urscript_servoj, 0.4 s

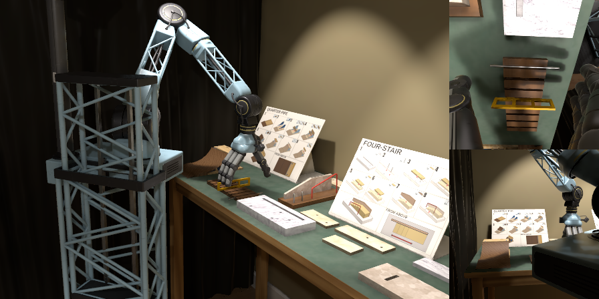R joints -16 46 -70 137 67 48 114, 382 -285 937, 1 1 -100, -79 61 0, 152, tips 0 -99 172, 30 97 175, 0 97 174, -30 97 175. Torso joints 536. Camera -1328 -897 1505, 90 37 -25, 38 -92 1
servoj([-0.2782, 0.7965, -1.2239, 2.3949, 1.1611, 0.8397, 1.9902])
rq_move(0)
set_thumb([0.000, -0.099, 0.172])
set_index([0.030, 0.097, 0.175])
set_middle([0.000, 0.097, 0.174])
set_ring([-0.030, 0.097, 0.175])
set_torso([0.536])

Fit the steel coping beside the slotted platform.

servoj([-0.2187, 0.8534, -1.1317, 2.3960, 1.2673, 0.8045, 1.9277])
set_thumb([0.000, -0.099, 0.173])
set_index([0.030, 0.096, 0.175])
set_middle([0.000, 0.098, 0.174])
